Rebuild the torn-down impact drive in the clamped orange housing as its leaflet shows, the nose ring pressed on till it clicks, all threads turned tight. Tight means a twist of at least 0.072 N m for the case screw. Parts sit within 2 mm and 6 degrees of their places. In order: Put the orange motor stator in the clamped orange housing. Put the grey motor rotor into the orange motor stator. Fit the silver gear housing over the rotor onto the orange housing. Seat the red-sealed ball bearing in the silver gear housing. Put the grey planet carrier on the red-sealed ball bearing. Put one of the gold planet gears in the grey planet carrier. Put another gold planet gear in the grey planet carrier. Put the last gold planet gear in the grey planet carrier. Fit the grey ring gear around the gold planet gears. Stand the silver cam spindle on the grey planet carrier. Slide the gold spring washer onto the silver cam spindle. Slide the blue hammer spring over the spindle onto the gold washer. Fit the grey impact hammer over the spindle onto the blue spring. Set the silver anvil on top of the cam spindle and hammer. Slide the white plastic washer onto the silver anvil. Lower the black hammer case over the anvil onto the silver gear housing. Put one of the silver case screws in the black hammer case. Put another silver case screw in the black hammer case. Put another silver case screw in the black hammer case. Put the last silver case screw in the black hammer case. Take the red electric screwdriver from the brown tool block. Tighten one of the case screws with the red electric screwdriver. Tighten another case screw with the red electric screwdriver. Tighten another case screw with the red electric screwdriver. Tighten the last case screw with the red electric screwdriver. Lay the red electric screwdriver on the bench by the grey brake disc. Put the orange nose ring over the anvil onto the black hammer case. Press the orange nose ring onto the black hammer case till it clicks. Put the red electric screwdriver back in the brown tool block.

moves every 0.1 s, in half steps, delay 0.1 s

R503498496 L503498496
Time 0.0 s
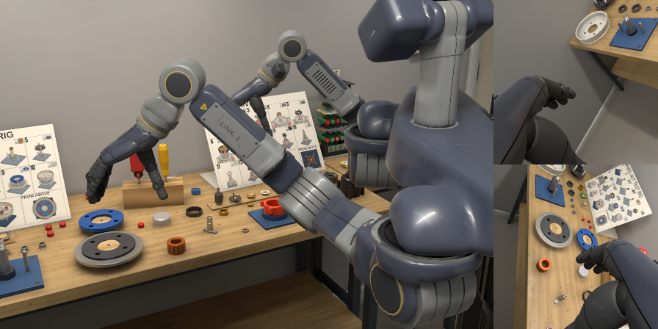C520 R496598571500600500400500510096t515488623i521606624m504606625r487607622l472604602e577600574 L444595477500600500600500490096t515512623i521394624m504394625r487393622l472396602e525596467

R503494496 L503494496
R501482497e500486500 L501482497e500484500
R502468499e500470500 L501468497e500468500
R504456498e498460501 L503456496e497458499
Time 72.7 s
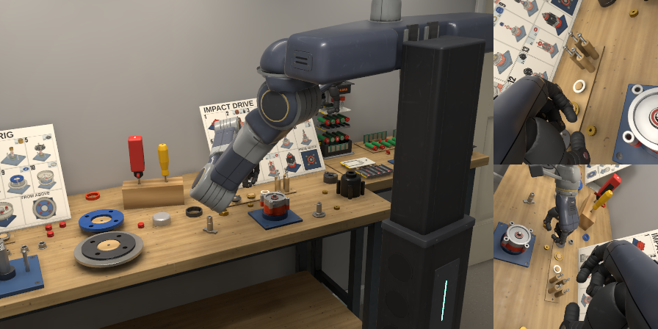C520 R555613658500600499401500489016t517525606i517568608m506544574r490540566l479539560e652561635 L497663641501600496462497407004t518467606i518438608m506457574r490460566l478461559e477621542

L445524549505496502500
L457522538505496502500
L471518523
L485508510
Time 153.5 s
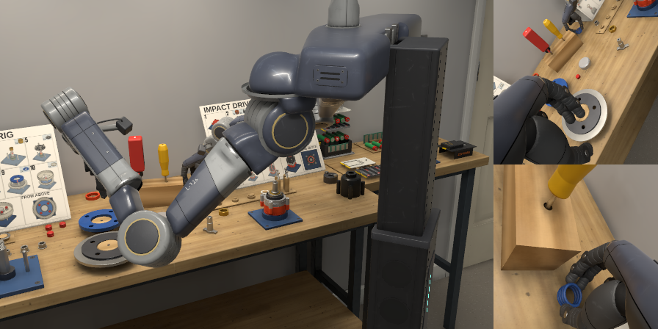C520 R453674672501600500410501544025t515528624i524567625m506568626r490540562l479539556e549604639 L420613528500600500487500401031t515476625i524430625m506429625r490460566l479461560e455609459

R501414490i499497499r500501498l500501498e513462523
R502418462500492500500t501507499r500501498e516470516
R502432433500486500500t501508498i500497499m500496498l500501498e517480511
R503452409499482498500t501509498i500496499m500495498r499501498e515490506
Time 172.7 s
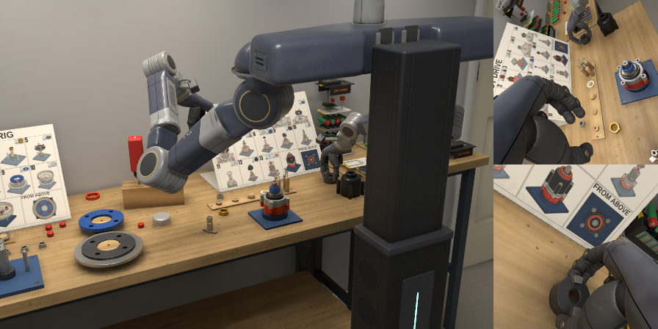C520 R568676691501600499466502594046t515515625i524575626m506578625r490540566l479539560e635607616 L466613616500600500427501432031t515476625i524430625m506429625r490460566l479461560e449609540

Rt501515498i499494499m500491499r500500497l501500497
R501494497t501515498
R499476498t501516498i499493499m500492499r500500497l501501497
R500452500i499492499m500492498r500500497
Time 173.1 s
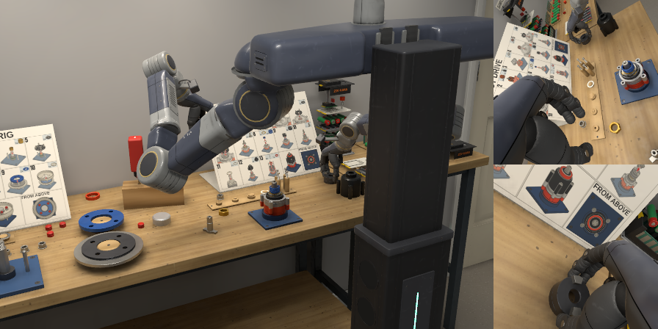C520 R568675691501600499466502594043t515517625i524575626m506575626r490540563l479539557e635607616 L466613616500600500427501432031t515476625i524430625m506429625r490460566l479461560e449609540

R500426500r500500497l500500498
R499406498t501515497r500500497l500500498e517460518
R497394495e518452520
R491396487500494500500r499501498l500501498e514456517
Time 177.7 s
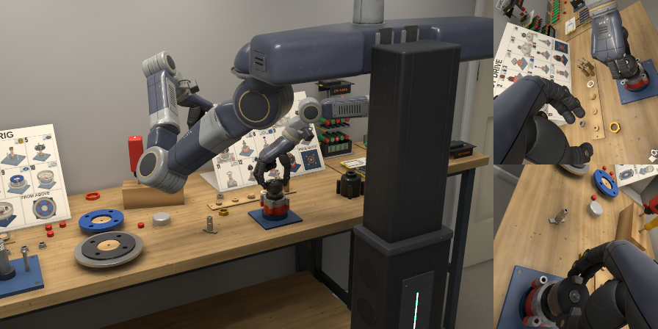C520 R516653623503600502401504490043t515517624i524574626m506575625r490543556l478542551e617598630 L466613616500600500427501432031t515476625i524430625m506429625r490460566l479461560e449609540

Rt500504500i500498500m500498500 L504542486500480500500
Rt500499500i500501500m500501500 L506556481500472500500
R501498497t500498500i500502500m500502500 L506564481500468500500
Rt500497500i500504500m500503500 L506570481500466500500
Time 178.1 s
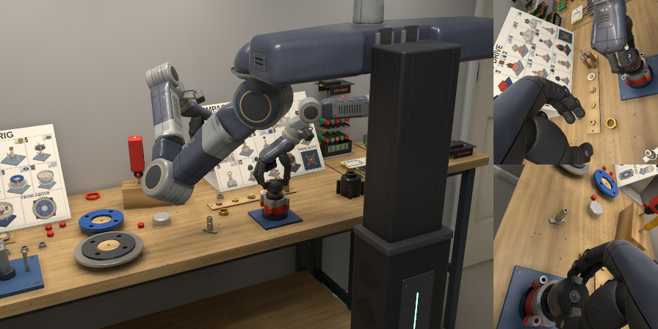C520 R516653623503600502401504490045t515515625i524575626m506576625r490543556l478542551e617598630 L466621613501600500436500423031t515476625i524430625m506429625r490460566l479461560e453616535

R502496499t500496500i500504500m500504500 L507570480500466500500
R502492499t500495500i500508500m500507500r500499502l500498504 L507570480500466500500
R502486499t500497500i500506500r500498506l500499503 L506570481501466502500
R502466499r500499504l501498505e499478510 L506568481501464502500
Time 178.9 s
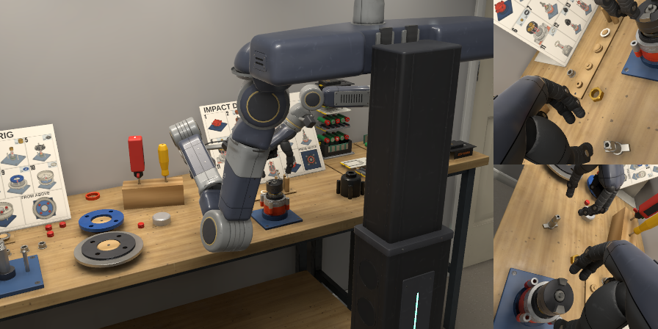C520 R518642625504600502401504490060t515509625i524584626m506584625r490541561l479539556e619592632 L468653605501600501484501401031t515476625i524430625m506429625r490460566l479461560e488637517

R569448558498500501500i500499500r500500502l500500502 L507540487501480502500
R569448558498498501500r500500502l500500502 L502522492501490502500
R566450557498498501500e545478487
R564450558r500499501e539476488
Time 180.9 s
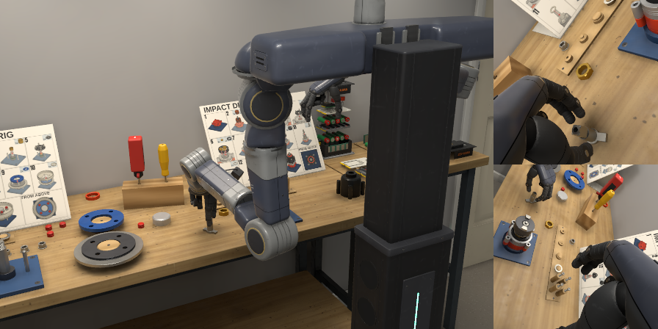C520 R555613658501600499401501488081t515499625i524595626m506595625r490540566l478539559e643580625 L469671603500600500499500400031t515476625i524430625m506429625r490460566l479461560e509639517

hold
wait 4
R498498496
hold
hold
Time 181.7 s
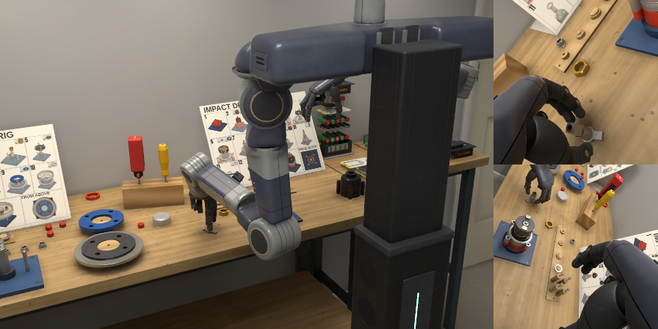C520 R555613658501600499401501488082t515498624i524595626m506595625r490540566l478539559e643580625 L469673603500600501499501400031t515476625i524430625m506429625r490460566l479461560e510639517

hold
Lt500495500i500505500m500505500
hold
Lt500495500i500505500m500505500
Lt500495500i500505500m500505500
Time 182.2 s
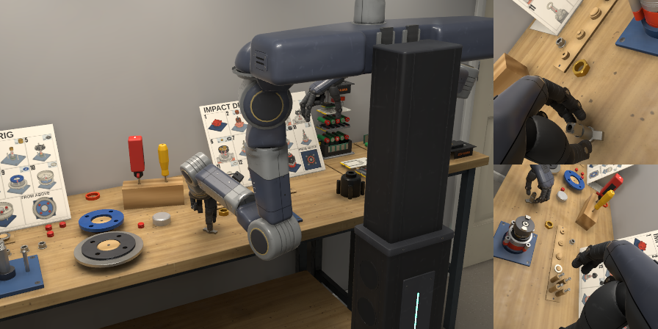C520 R555613658501600499401501488082t515498624i524595626m506595625r490540566l478539559e643580625 L469673603500600501499501400023t515472625i524434625m506433625r490460566l479461560e510639517

Lt500496500i500505500m500505500
Lt500496500i500505500m500506500
Lt500495500i500505500m500506500
Lt500495500i500505500m500501500
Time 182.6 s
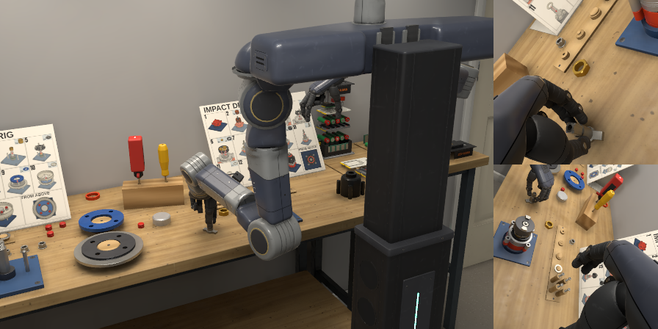C520 R555613658501600499401501488082t515498624i524595626m506595625r490540566l478539559e643580625 L469673603500600501499501400012t515468625i524440626m506439626r490460566l479461560e510639517

Lt500500499i500506500m500500499
Lt500495498i499502499m500504498
Lt501491497i499503498m500507498r500500498l500500498
Lt501489497r500500497l500500497
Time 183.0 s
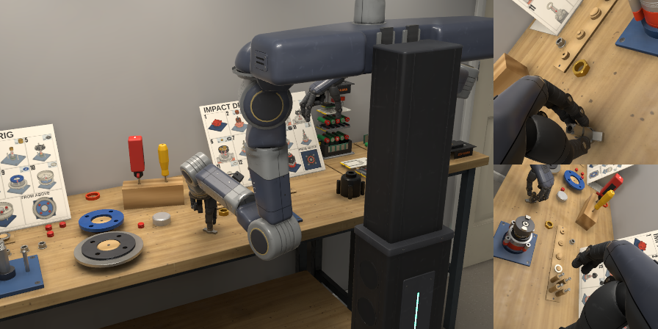C520 R555613658501600499401501488082t515498624i524595626m506595625r490540566l478539559e643580625 L469673603500600501499501400010t515468625i524443626m506441625r490460566l479461560e510639517

L499488498r500500497
L499466498i499503499r500500497l501500497
L501440497i499504499r500500497
L501416497
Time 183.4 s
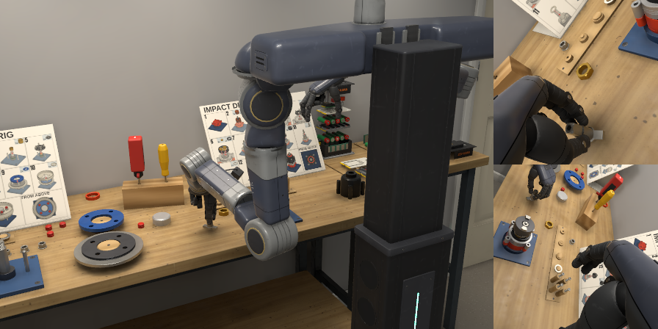C520 R555613658501600499401501488082t515498624i524595626m506595625r490540566l478539559e643580625 L469668603500600501499501400010t515467624i524443625m507441626r490460562l479461556e509639516

L502402499t501489497m499507497r500500497l500500498
L504398500499502498500t501488497i499505498l500500498e399488503
L524406507499508498500t501487497r500499497l500499498e397482511
L555426520500518500500l500499498e412480523
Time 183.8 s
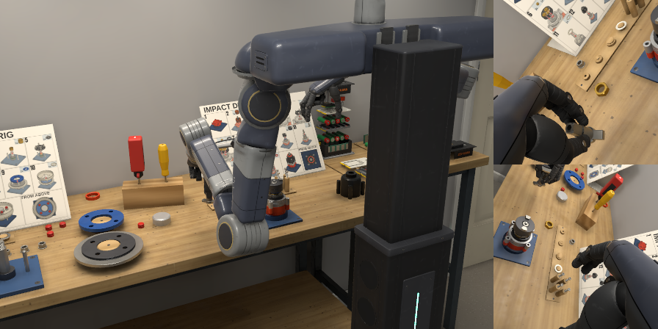C520 R555613658501600499401501488082t515498624i524595626m506595625r490540566l478539559e643580625 L470647603500600500498500400009t516466624i524443625m506441626r490460559l479461553e493638517

L577452533500526500500t500488496e433480532
L591478537500532500500e454484537
L597492540502534499500r500499499l500499499e468486541
L597496540502534499500e470484549
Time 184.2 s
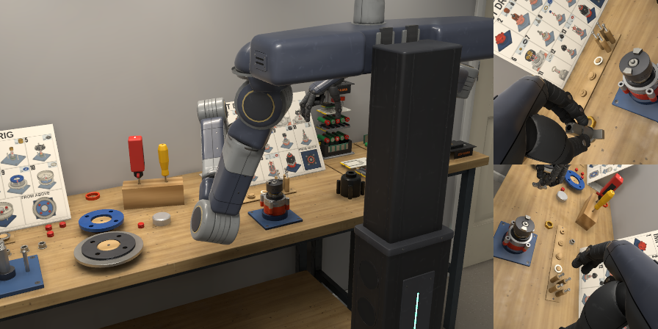C520 R555613658501600499401501488082t515498624i524595626m506595625r490540566l478539559e643580625 L488639611500600500477500403009t516466624i524443625m506441626r490459557l478460552e478634523

L595496539502532499500e471480555
L594496537502532499500r500498499l500499500
L583496534502528499500
L567496527502522499500
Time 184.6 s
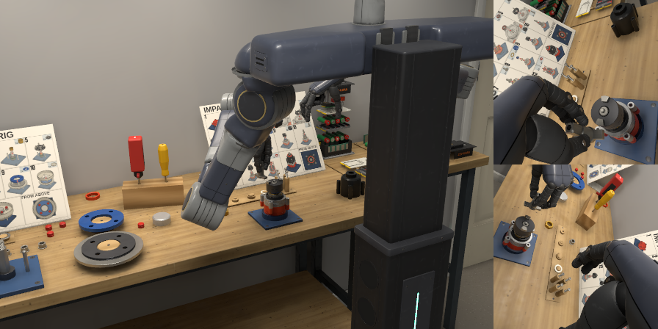C520 R555613658501600499401501488082t515498624i524595626m506595625r490540566l478539559e643580625 L511638621500600500452500412009t516466624i524443625m506441626r490457556l478458551e471628539

L544496517502514499500
L516498505502506499500
hold
hold
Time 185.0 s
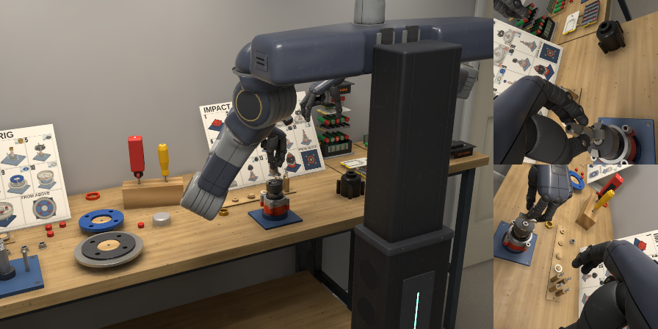C520 R555613658501600499401501488082t515498624i524595626m506595625r490540566l478539559e643580625 L516638623500600501446501416009t516466624i524443625m506441626r490457556l478458551e471627543

hold
L499498498
hold
L499498498
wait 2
L498506496499508498500
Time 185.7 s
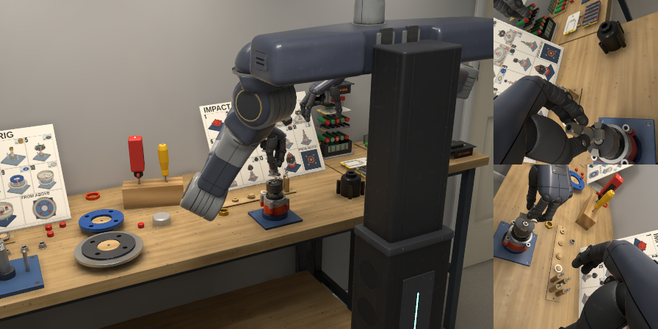C520 R555613658501600499401501488082t515498624i524595626m506595625r490540566l478539559e643580625 L516638623501600501446501416009t516466624i524443625m506441626r490457556l478458551e471627543

L498514496496512497500
L498518496496512497500t499488496m500508496r499500500
L498518496497510499500
L500516496498506501500
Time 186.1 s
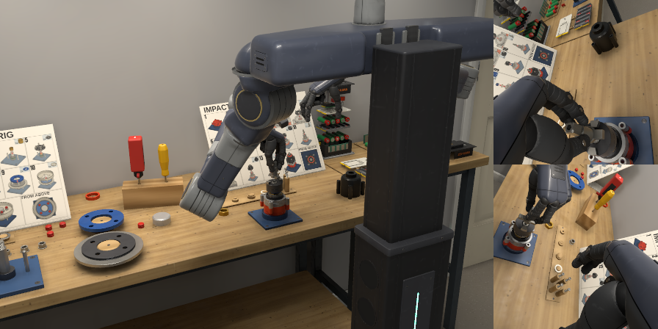C520 R555613658501600499401501488082t515498624i524595626m506595625r490540566l478539559e643580625 L516640623502600499441500419009t515466624i524443625m506441626r490457556l478458551e471627542

L499512498
L499506498
hold
hold
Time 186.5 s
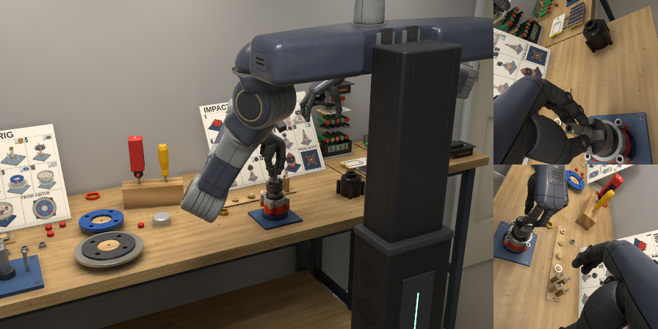C520 R555613658501600499401501488082t515498624i524595626m506595625r490540566l478539559e643580625 L516643623501600498439499421009t515466624i524443625m506441626r490457556l478458551e471627542

hold
Lt500494498i499502499m500504498
Lt500499500i500501500m500501500
Lt500501500i500498500m500499500
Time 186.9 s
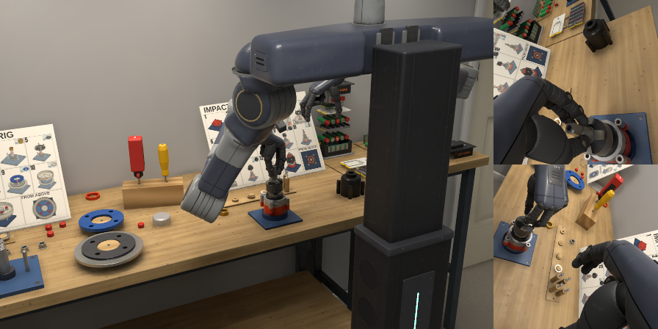C520 R555613658501600499401501488082t515498624i524595626m506595625r490540566l478539559e643580625 L516643623501600498439499421009t515466624i524443625m506441626r490457556l478458551e471628542

Lt500502500i500497500m500497500
Lt500503500i500496500m500496500
Lt500507500i500492500m500493500r500501502l500501501
Lt500505500r500500504l501502505
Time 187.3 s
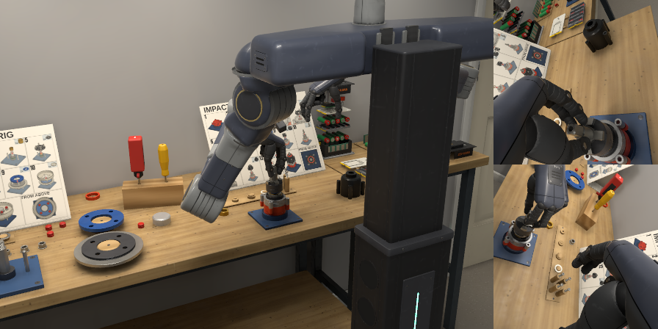C520 R555613658501600499401501488082t515498624i524595626m506595625r490540566l478539559e643580625 L516643623501600498439499421015t515469625i524440625m506438626r490457556l478458551e471628542

Lm500497499r500501504l500501503
Lr501503504l501501505
Lr500502504l501501504
Lr500502503
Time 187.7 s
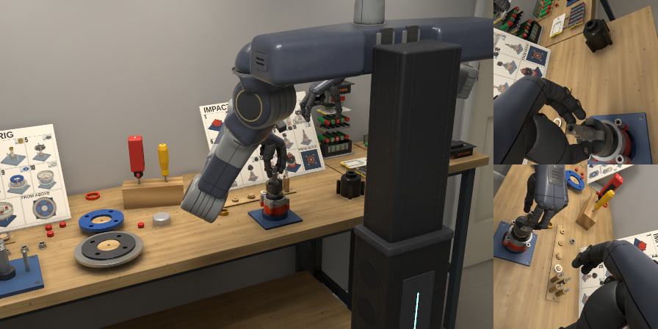C520 R555613658501600499401501488082t515498624i524595626m506595625r490540566l478539559e643580625 L516643623501600498439499421026t515474625i524433625m506433625r490459561l478460555e471628542

Lr500500502
Lr500500502l500500501
hold
L501494497
L501490497r500499501
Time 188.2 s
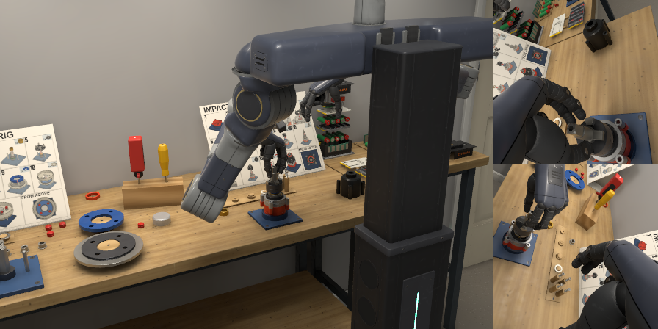C520 R555613658501600499401501488082t515498624i524595626m506595625r490540566l478539559e643580625 L516643623501600498439499421026t515474625i524433625m506433625r490460565l478461559e471628542

L499480498
L498464496
L500456496
L501456497
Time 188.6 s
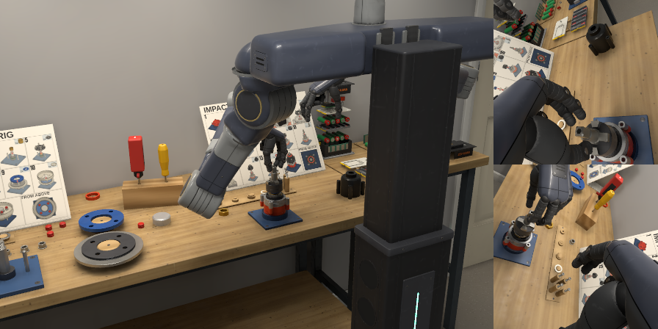C520 R555613658501600499401501488082t515498624i524595626m506595625r490540566l478539559e643580625 L516636623501600498439499421026t515474625i524433625m506433625r490460566l478461559e469625545

L499468498
L499484498
hold
hold
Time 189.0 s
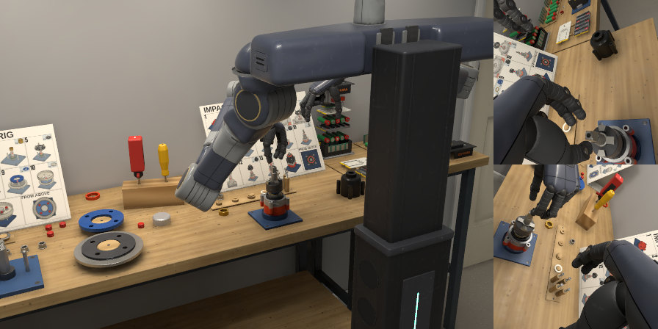C520 R555613658501600499401501488082t515498624i524595626m506595625r490540566l478539559e643580625 L516632623501600498439499421026t515474625i524433625m506433625r490460566l478461559e468623548

hold
Lt500501500i500498501m500501500
Lt500509501i499488502m499507496
Lt500522502i497475502m499521477
Lt500531499i495469498m500522462
Lt500528497i494475496m502512460
